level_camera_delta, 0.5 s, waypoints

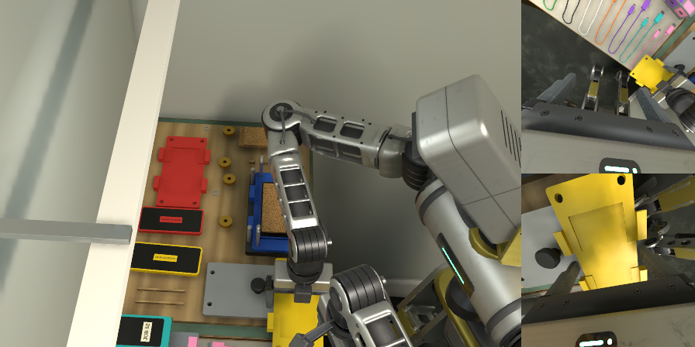R 127 1247 711, 0 100 0, 100 0 -4, 109. L 164 1028 487, 0 100 0, -31 0 95, 110. Base. Camera 2103, 3 76 65, 100 -4 0

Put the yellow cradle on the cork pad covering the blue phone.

R500501500500500500480 B500500500
